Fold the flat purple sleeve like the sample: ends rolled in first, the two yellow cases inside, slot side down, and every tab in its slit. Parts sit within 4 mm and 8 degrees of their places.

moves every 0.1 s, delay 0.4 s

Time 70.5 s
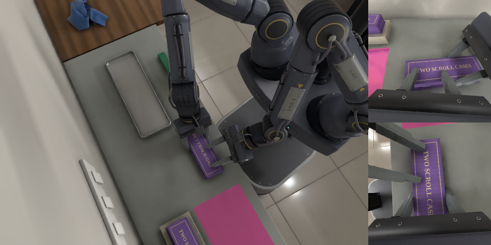C569 R513755330518591462411500455064e494662419 L523748318425562479473500596052e578641363

R501499499500500500523 L501501499
L500500499
L501500499
R502499500
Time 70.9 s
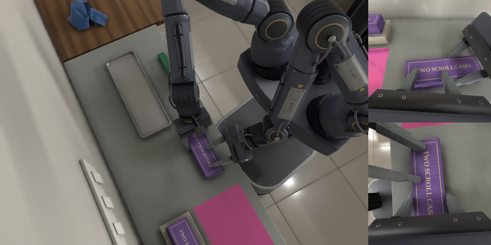C569 R513755330518591462411499455064e494662419 L523748317425562479474500596052e577641362

hold
hold
R501497500 L502498500
R501488500 L503488499
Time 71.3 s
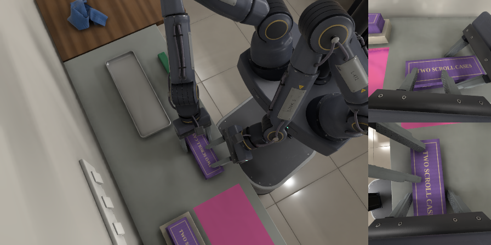C569 R513755330519591462411499455086e495662419 L523748317426564480473500596052e579640361

R501476501 L505477497500500499500
R498463507 L513471494502500493500
R494456514 L520472492504501487500
R490463522 L521478492505501484500
